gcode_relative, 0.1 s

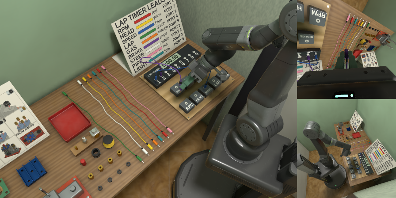R 381 -73 212, 44 47 -76, -19 88 43, 11. Base. Camera 235 557 1042, 24 -50 -83, -89 -45 1

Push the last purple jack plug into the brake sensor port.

G91 G1 X4.3 Y-15.0 Z3.3 A-3.3 B-5.7 C-1.6 S0.0
